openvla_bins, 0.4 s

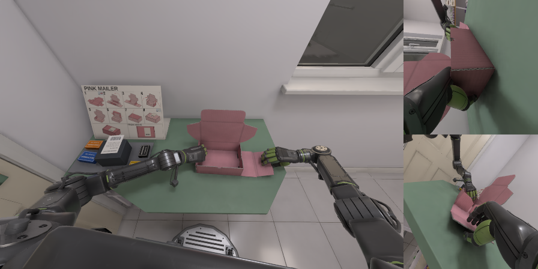R 321 149 666, -58 49 65, -81 -45 -39, 25, tips 15 28 124, 21 67 125, 4 67 125, -13 68 122, -28 70 109. L -12 102 709, 11 -7 99, -99 3 11, 4, tips 15 -34 123, 19 -52 124, 5 -54 125, -13 -55 122, -28 -57 109. Base. Head 9 49. Camera 1404, 0 -66 -75

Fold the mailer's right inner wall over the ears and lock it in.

128 128 128 128 128 128 31 128 133 128 128 124 128 128 124 128 128 121 128 128 122 128 128 128 128 128 128 128 0 128 128 128 128 128 128 128 128 128 128 128 128 128 128 128 128 128 128 128 128
